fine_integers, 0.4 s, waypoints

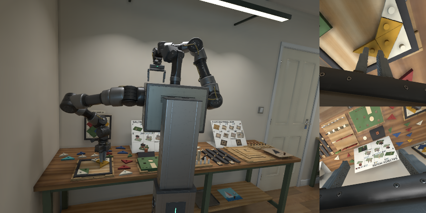R 381 65 1452, 0 0 -100, 0 100 0, 110. L 266 431 857, 1 0 -100, 81 -58 1, 19. Base. Camera -903 260 1434, 97 -18 -14, -17 -98 8
38108,6527,145213,8,-31415,9,11000,26561,43094,85668,27929,14307,69,1922,0,0,0

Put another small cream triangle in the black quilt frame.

38097,6551,145214,5,-31415,8,11000,30415,49965,87018,23518,20430,-297,1922,2,3,1
